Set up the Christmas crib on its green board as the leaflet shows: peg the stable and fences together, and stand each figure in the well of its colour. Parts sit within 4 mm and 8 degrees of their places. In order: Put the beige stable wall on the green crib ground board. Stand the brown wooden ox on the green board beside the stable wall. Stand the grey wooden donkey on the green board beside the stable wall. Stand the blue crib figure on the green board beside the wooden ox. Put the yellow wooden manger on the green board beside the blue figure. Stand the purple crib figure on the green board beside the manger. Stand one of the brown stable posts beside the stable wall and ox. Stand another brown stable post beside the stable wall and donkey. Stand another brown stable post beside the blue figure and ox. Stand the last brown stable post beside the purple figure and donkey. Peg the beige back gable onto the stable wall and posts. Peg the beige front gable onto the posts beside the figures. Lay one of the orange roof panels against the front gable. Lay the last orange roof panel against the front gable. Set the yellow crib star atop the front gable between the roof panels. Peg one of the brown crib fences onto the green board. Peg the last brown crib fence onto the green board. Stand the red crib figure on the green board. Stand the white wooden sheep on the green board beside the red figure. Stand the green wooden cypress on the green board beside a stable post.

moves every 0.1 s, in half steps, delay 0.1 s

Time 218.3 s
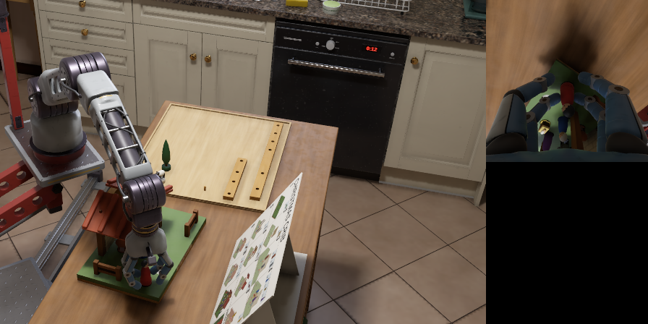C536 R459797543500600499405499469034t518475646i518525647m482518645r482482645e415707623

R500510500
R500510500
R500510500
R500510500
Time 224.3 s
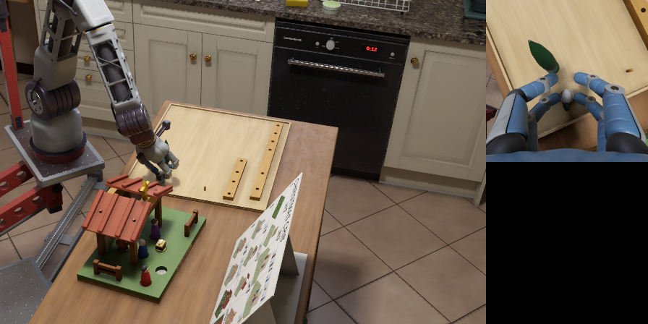C536 R459800658527589538582499443026t518478647i518521647m482521647r482479646e401668673

Rm500497501r500503501
Rm500493498r500507498
hold
Rm500493498r500507498
Rm500493498r500507498
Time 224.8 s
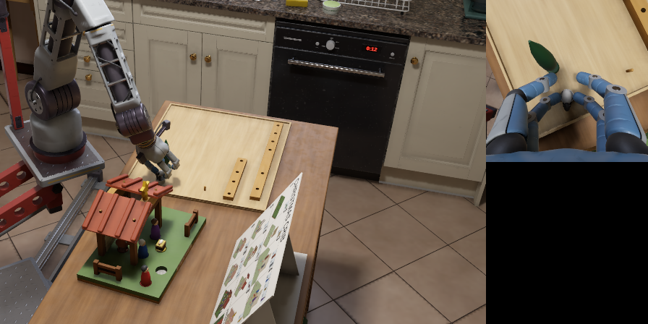C536 R459800658527589538582499443028t518478647i518522647m482516645r482484645e401668673

Rm500493497r500507497
Rm500493497
hold
hold
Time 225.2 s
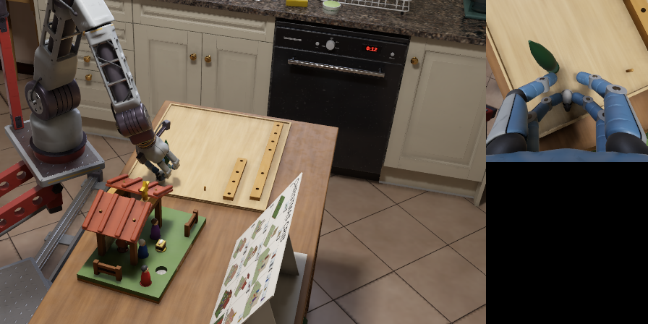C536 R459800658527589538582499443029t518478647i518522647m482514645r482485645e401668673

hold
R500492500
R500478500
R498450499
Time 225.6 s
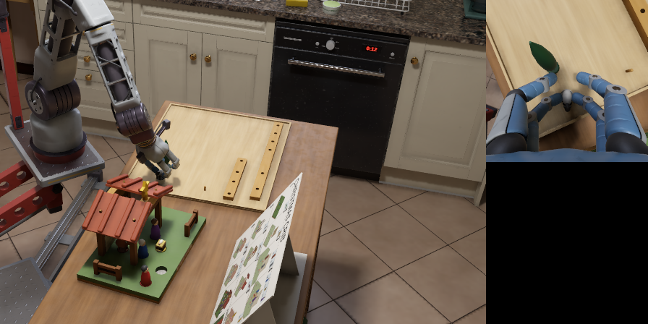C536 R459798658527588538582499443029t518478647i518522647m482514645r482485645e400668674

R499422497500498500500
R501392491497492501500
R504374481496488500500
R505366465493482500500
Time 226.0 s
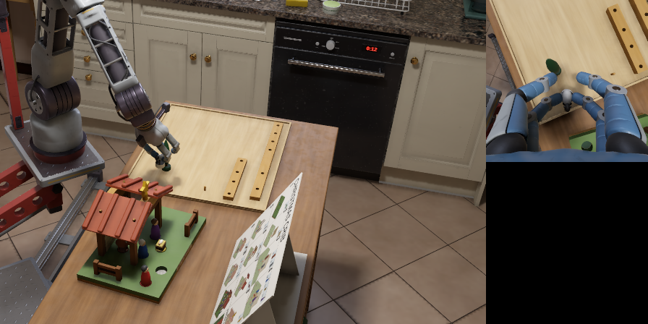C536 R459778656526589537585498447029t518478647i518522647m482514645r482485645e389663684

R506372448492476502500
R509384424489466503500
R510398406487456502500
R513420386486446501500
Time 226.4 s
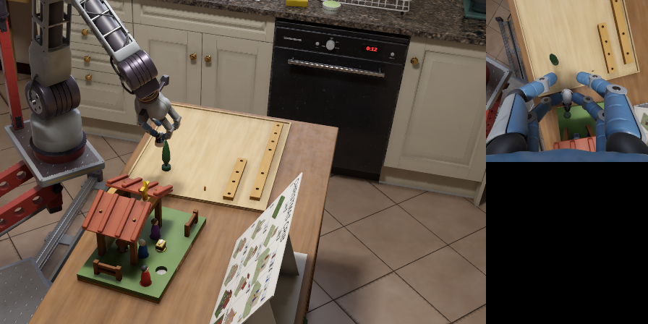C536 R460754642517592534594495466029t518478647i518522647m482514645r482485645e387663684

R513440375486438503500
R516460365487428506500
R517474360489422507500
R518490359493420508500
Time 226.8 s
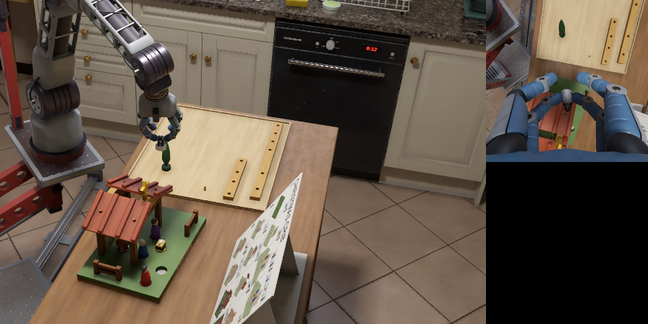C536 R461744616498596529599498513029t518478647i518522647m482514645r482485645e401670668

R516502358495418509500
R516518358501418510500
R517528360504422512500
R516548365506428513500
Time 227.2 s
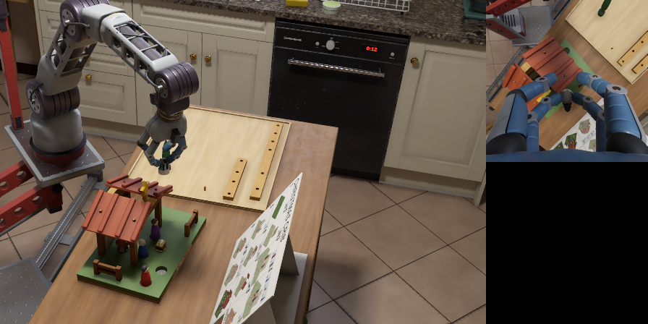C536 R464745588477595523578504563029t518478647i518522647m482514645r482485645e417687646

R514562373509434512500
R513582386510444511500
R511596401510454511500
R507612423509464508500
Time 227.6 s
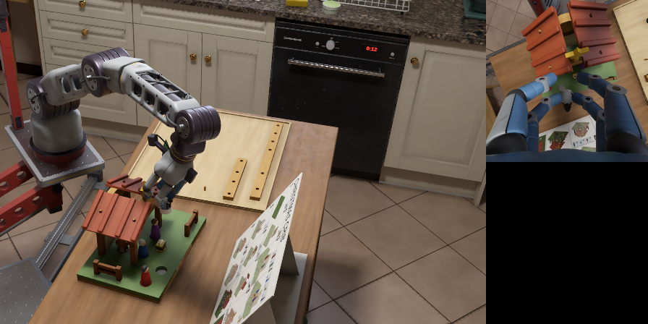C536 R465759565463591517548504588029t518478647i518522647m482514645r482485645e430716628

R507630439508472507500
R504636458506478506500
R506634475504484505500
R494602499
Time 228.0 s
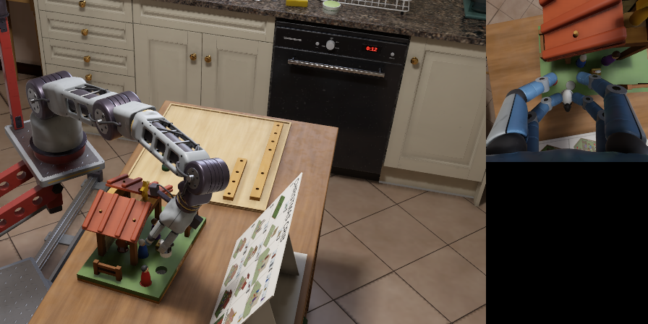C536 R466785556456589515533501594029t518478647i518522647m482514645r482485645e435735621

R483564520500496500500
R478528529
R487516522
R494506510
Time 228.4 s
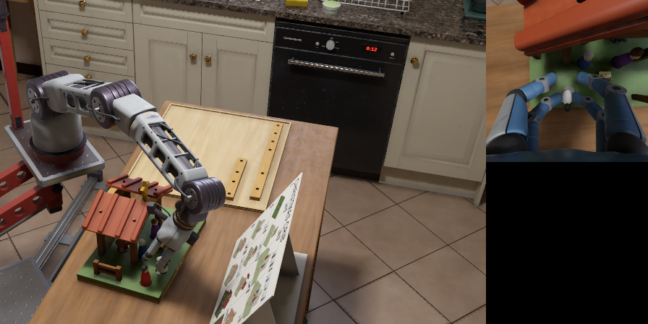C536 R463794560455588514531501595029t518478647i518522647m482514645r482485645e433724624

R498502503
hold
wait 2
R500500500501500498500
R498500499505500496500
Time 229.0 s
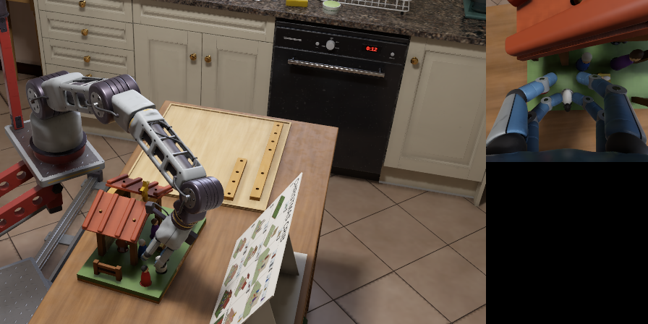C536 R462794560456589514531501595029t518478647i518522647m482514645r482485645e432723625

R497500498506498494500
hold
R500504500501500498500
R500508500
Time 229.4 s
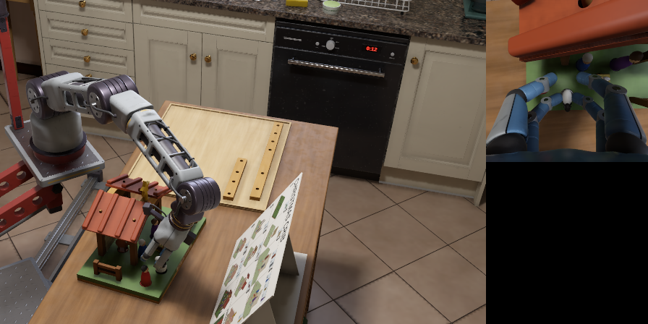C536 R462794560458589516531497595029t518478647i518522647m482514645r482485645e432723624

R500510500
R500508500
R500508500
R500508500
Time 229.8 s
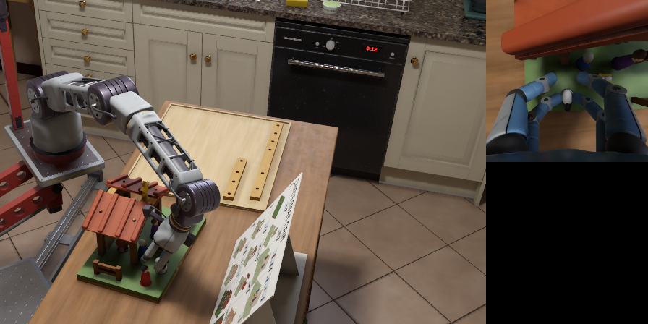C536 R462796560458589516531497595029t518478647i518522647m482514645r482485645e432724624

R500510500
R500510500
R500508500
hold
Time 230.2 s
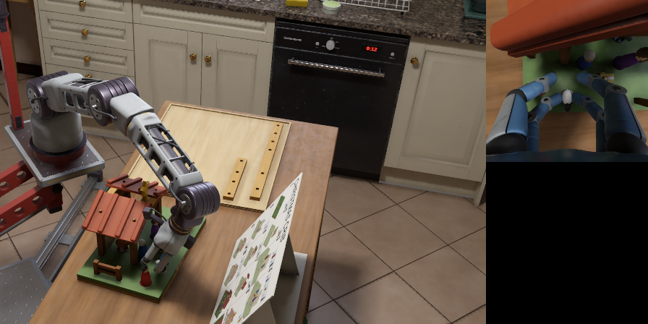C536 R462798560458589516531497595029t518478647i518522647m482514645r482485645e432724623

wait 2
Rm500496499r500504499
R500498500m500499500r500501500
Rm500501500r500499500
Rt500499500i500501500
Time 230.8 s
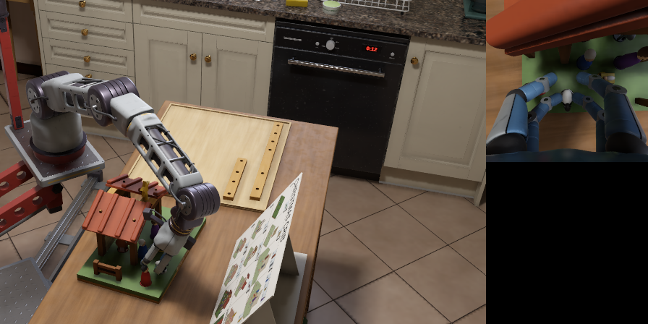C536 R462798560458589516531497595029t518478647i518522647m482515645r482484645e432724623

Rt500498500i500502500m500501500r500499500
Rt500497500i500503500m500501500r500499500
R504492498t500498500i500502500m500502500r500498500
R509480496m500503500r500497500
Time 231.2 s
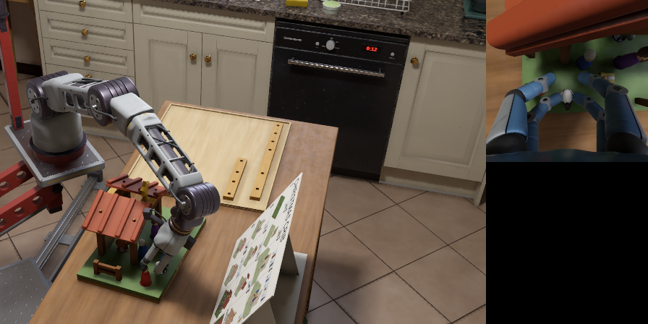C536 R462798560458589516531497595034t518475647i518525647m482517645r482483645e432724623

R520454494t500501500m500506501r500495501
R525426494m500506501r500495501
R518392501498502499500i500499500m500505501r500496501
R505370515498506499500r500497501
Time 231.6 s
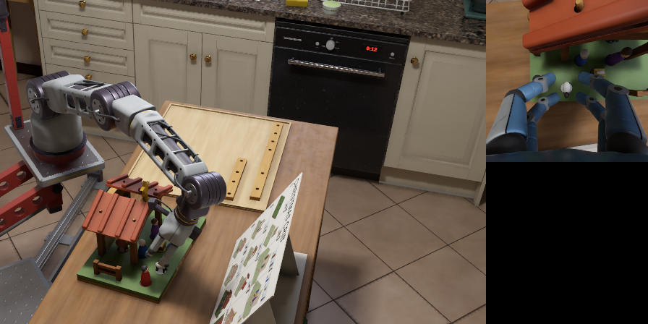C536 R466784559459590516531497595033t518476647i518525647m482522646r482478646e434727623

R497358536495508497500
R496368556495510497500m500501500
R492376579490514497500r500499500
R491396595489520495500
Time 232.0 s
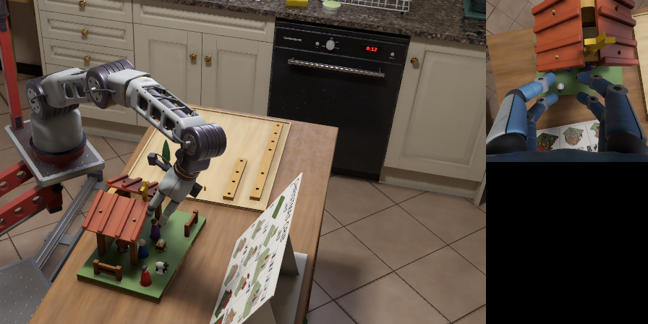C536 R466757569462591515538501592032t518476647i518524647m482524646r482476647e429708632

R489410615488524493500
R490426625487526490500
R486442634486530489500
R488456640484532488500
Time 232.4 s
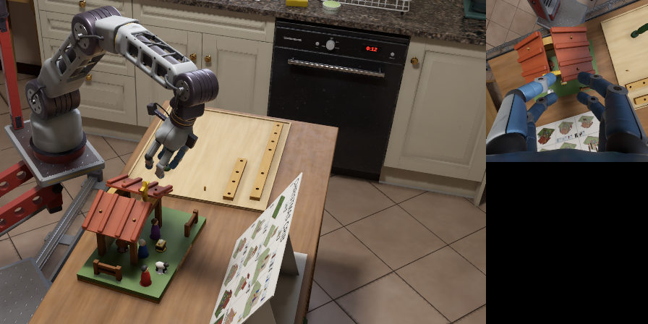C536 R464742594470595511554507584032t518476647i518524647m482524646r482476646e417682654

R487470644484536488500
R487480644485536486500
R486490646488538486500
R486496646488536486500
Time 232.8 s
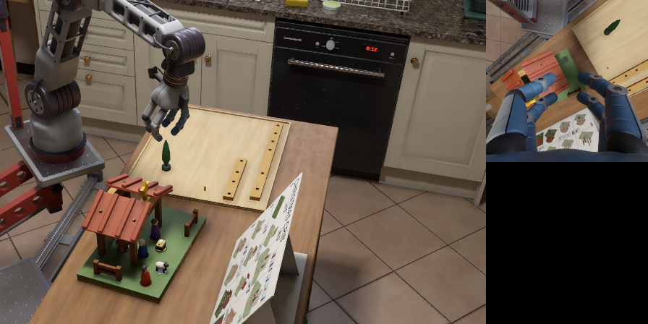C536 R462737623482598506574510567032t518476647i518524647m482524646r482476646e400667678

R486506646489536487500
R486516643490534485500
R488534640492532486500
R488548635494528487500
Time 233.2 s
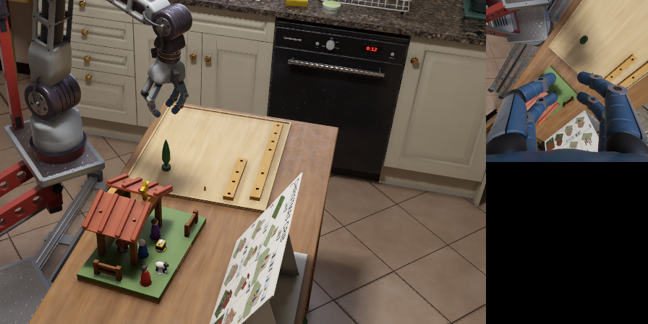C536 R460741652493600501588506547032t518476647i518524647m482524646r482476646e383661694

R490574620497524489500
R490594601498520492500
R495618574499514495500
R496626549500510496500
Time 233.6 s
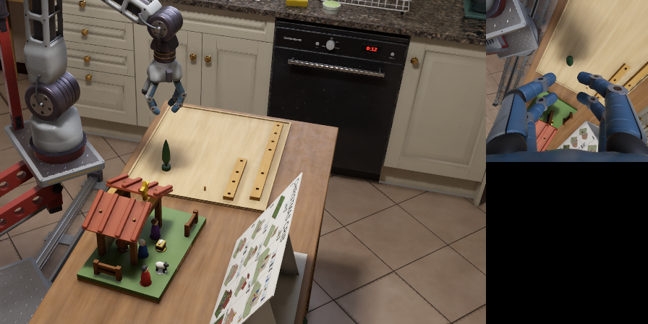C536 R459759673499600499594501534032t518476647i518524647m482524646r482476646e376661699

R498610522
R498584508501502498500
R502552501
R500528500
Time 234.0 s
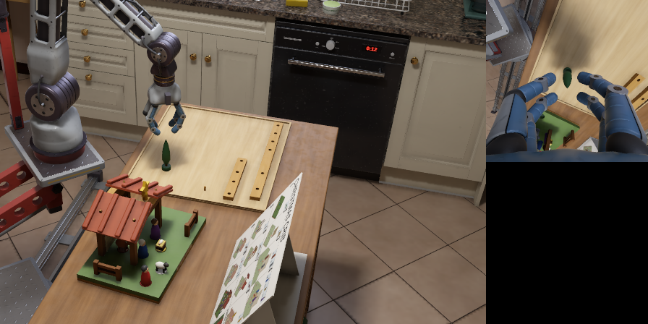C536 R459777676500600499595500531032t518476647i518524647m482524646r482476646e383661697

R500510500
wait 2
R500500500
hold
R500508500
